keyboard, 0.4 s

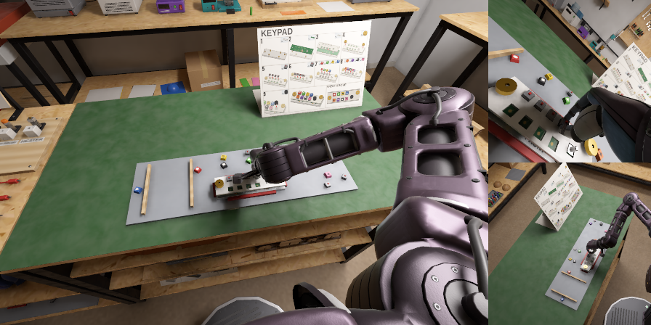R 33 504 360, -1 100 5, -16 -5 99, 3, tips 13 29 105, 13 51 106, 6 38 54, -9 35 48, -18 34 44. Base. Head -24 52. Camera 554, 0 78 62, 100 0 0

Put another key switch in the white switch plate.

> f4 x3
